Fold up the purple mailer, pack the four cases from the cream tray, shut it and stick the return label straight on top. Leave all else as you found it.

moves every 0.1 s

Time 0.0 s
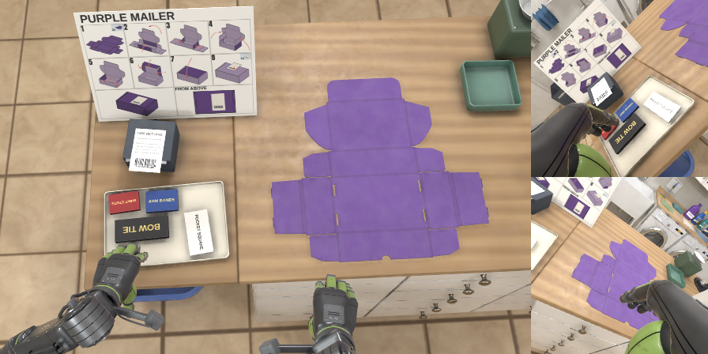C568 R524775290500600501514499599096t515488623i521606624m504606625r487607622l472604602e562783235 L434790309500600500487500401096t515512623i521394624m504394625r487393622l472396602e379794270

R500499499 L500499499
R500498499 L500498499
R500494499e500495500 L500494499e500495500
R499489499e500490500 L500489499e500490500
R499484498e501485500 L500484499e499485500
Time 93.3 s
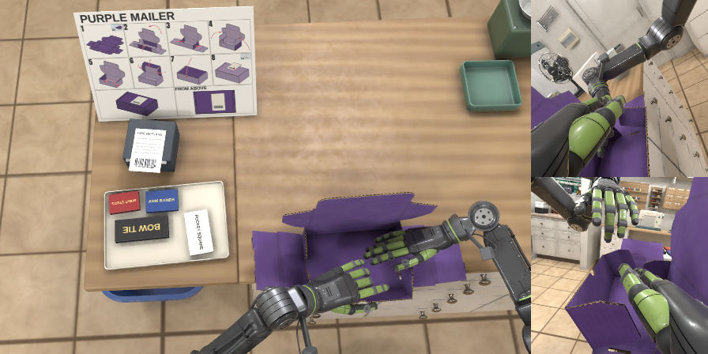C568 R581838325467580449406469513030t555604574i527644597m504654602r483642602l460622586e650820282 L543817305529595511411531466000t551408588i528372611m505428620r486415620l464403602e456817255

Lt482513507i501514508r504549443l513559456
Rl500498502 Lt488507503i500509504m500504476l509522456
Rl500499500 Lt496503500i500506503m500500493
Rl500500499 Lt499502501m500499494r500499494
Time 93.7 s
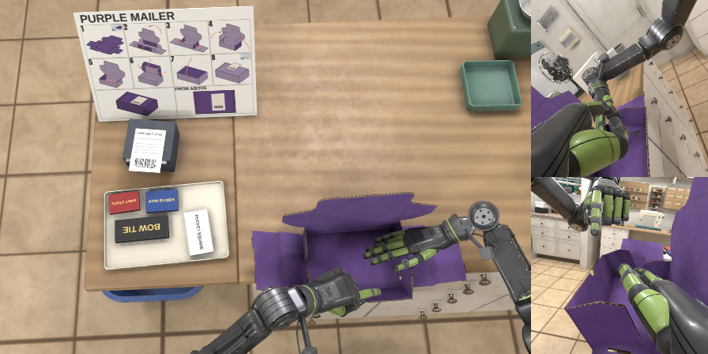C568 R581838325467580450406469513030t555604574i527644597m504654602r483642602l460621587e650820282 L543817305529595511411531466000t533420594i529388620m505461568r490464564l478463557e456817255

Rl500501499 L505508493501501498500i500502501r500499495l500499498
L514524481502504496500t500502500l500499499
Rl499501500 L519535474503502493500t500501500
L519538475505494490500
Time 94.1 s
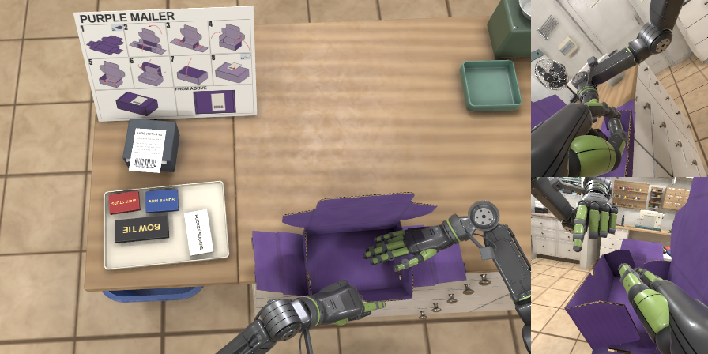C568 R581838325467580450406469513030t555604574i527644597m504654602r483642602l460623585e650820282 L548826299535593512412537469000t533422594i529390621m505460564r490463559l478462555e457822246

Rl499499501 L517537480507486488500e511528435
Rl499500500 L516537482507481487500
Rl500497502 L513533486507479488500
Rl500501498 L511526491507479490500
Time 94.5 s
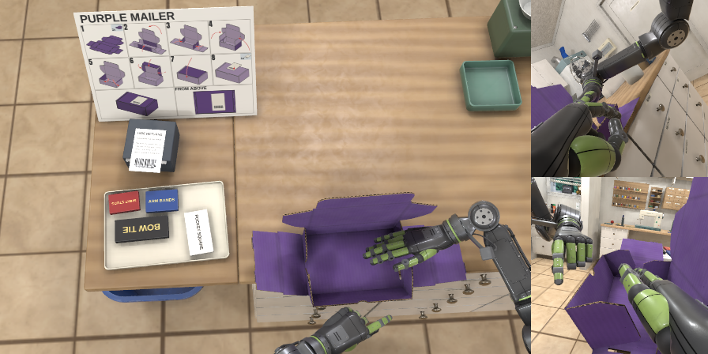C568 R581838325467580450406469513030t555604574i527644597m504654602r483642602l460622586e650820283 L555841292546583531431555454000t533422595i529390621m505460564r490463559l478462555e464833216

Rl500501498 L510518497506481493500
L508511502505482496500
L507507505504482497500
L507506505504482497500
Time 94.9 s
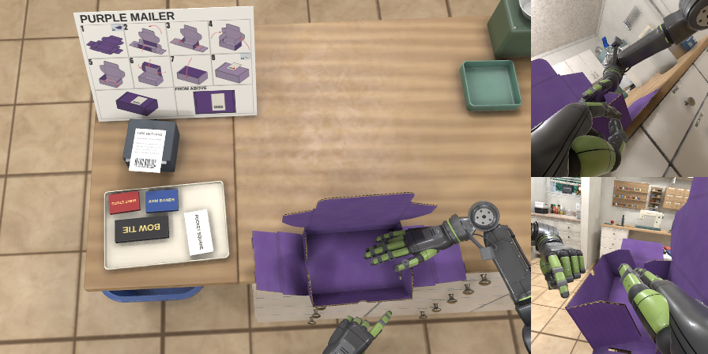C568 R581838325467580449406469513030t555604574i527644597m504654602r483642602l460623584e650820283 L559846293542576549450565442000t533422595i529390621m505460564r490463559l478462555e485839195

L506503506504484497500
L503498509502489498500
L501493514500495500500
L498488518
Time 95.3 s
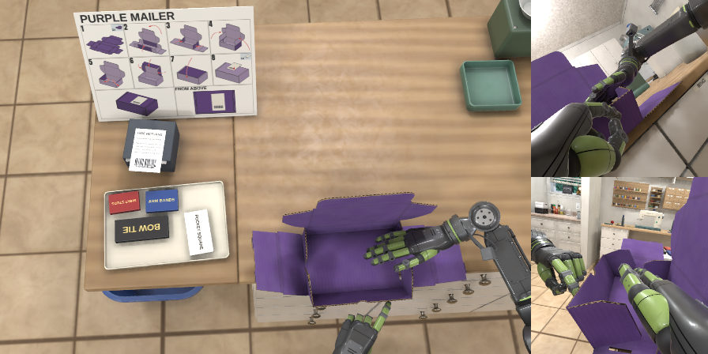C568 R581838325467580449406469513030t555604574i527644597m504654602r483642602l460623584e650820283 L561846297535574558462568437000t533422595i529390621m505460564r490463559l478462555e502841188

L497487520499502501500
L497490519498503501500e490511531
Rl500499501 L497494513e488507524
L499497506i500497499e494503511
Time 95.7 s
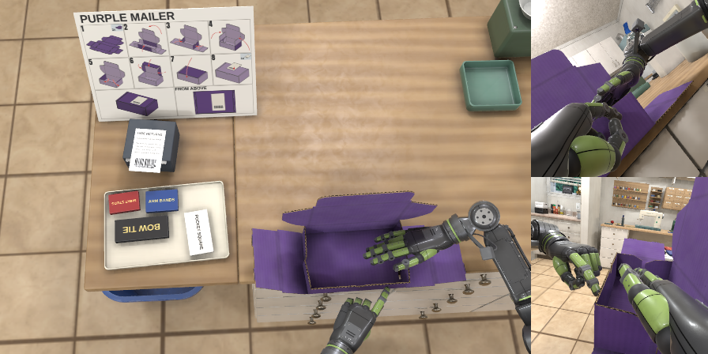C568 R581838325467580449406469513030t555604574i527644597m504654602r483642601l460623584e650820283 L560842305535575556460566436000t533422595i529392622m505460564r490463559l478462555e500845199

Li499497499e499500503
Rl500499502 L500499499
Li499497499
Rl500500501
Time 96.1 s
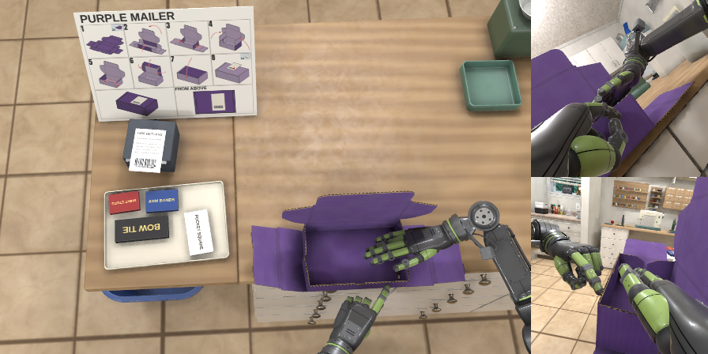C568 R581838325467580449406469513030t555604574i527644597m504654602r483642601l460622586e650819283 L560842305535575556460566436000t533422595i529391621m505460564r490463559l478462555e500845200

hold
Rl500499501 Li500497499
R497504499503500500500l500497503
R493508500510500501500
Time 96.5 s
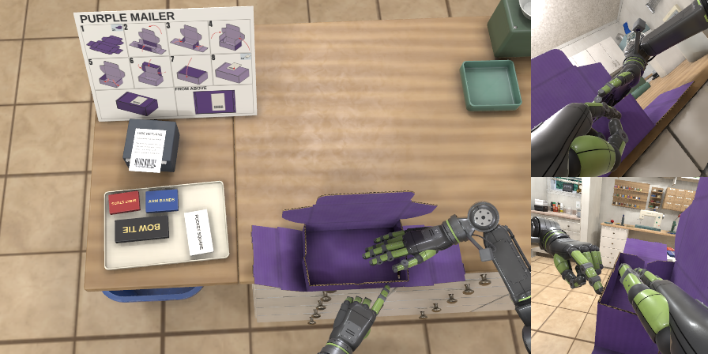C568 R580839325467582453406468512030t555604574i527644597m504654602r483642601l460621588e650820282 L560842305535575556460566436000t533422595i529390621m505460564r490463559l478462555e500845200

R491510501514501503500l500500499
R490511501515501503500
R490510501515500503500l500502497
R490509501515500503500 Li499499500
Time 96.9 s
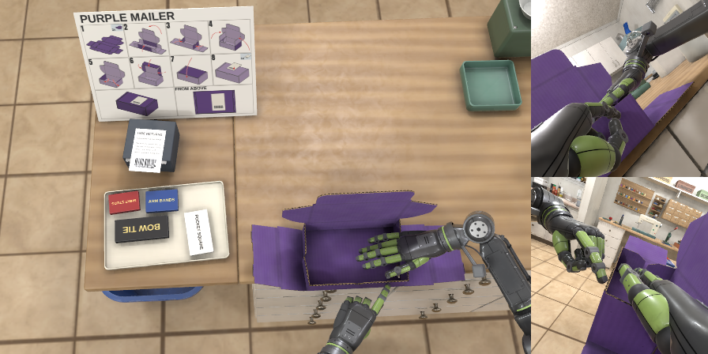C568 R577843327463589473407463505030t555604574i527644597m504654602r483642601l460622586e651823279 L560842305535575556460566436000t533422595i529389621m505460564r490463559l478462555e500845200

R492506501511500502500
R496503500 Li499500500
R499501499l500501499 Li499499499
Rl500501500 Li500499499
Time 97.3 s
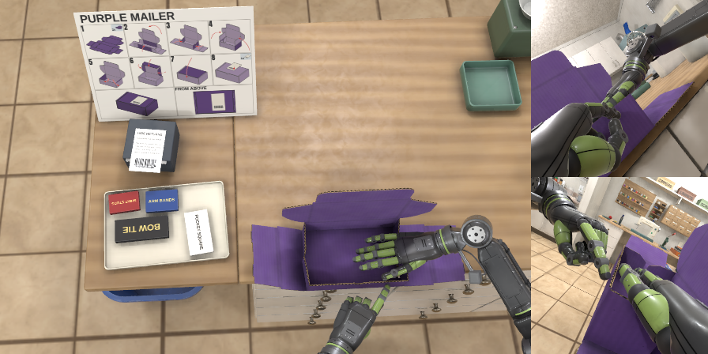C568 R575844328462590480408462502030t555604574i527644597m504654602r483642601l460623585e651824277 L560842305535575556460566436000t533422595i529389621m505460564r490463559l478462555e500845200

Li499500500
R499502499501501500500
R499503500502502500500 Li500501500
R499503501502502500500 Li500501500
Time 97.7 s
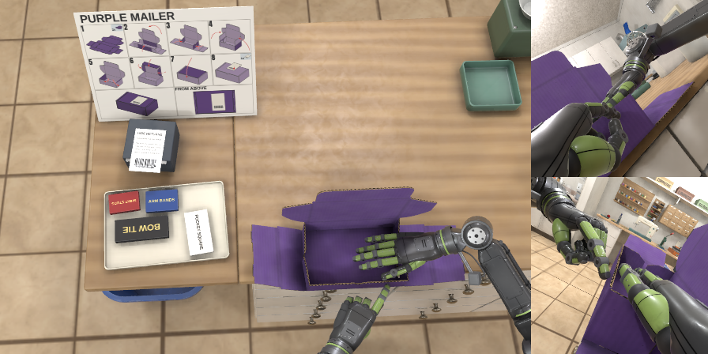C568 R575844329462591482408461503030t555604574i527644597m504654602r483642601l460623585e651825277 L560842305535575556460566436000t533422595i528390621m505460564r490463559l478462555e500845200

R499504501503502500500l500500499
R499504500502502500500
R499504499501501500500t501500501r500499500l500499500
Rr500503496l500500501
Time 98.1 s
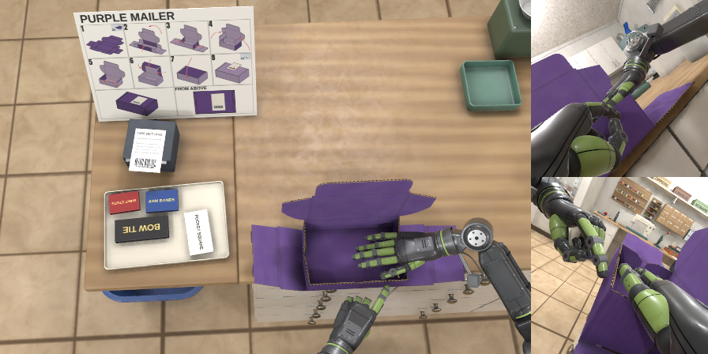C568 R575844329461591485408461504030t556604574i527644597m504654602r483640603l460623585e652825276 L560842305535575556460566436000t533422595i528390621m505460564r490463559l478462555e500845200

hold
hold
R500503499l500500499
Rl500500499 L498499498
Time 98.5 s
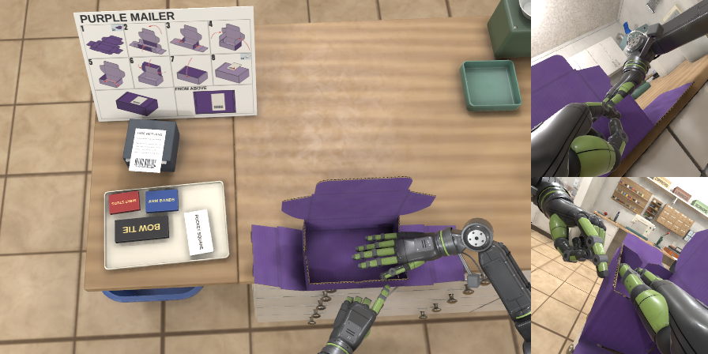C568 R575844329461591485408461504030t556604574i527644597m504654602r483642601l460622586e652825276 L560842305535575556460566436000t533422595i528390621m505460564r490463559l478462555e500845200

L487502485501502499500
L473505471502503498500
L460505473502503498500
L453503484502503499500
